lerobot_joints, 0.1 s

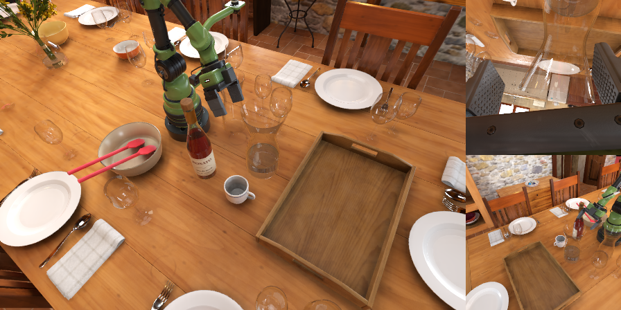R joints 2 -4 140 -45 18 20, 255 -38 1035, 51 -19 -84, -11 95 -28, 94. Camera 608 -468 1519, -39 47 -79, 82 56 -8
{"j1.pos": 1.6, "j2.pos": -3.5, "j3.pos": 140.2, "j4.pos": -44.8, "j5.pos": 18.1, "j6.pos": 19.6, "grip.pos": 100}

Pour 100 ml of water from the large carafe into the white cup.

{"j1.pos": 9.4, "j2.pos": 4.1, "j3.pos": 144.7, "j4.pos": -48.0, "j5.pos": -5.1, "j6.pos": 35.0, "grip.pos": 100}
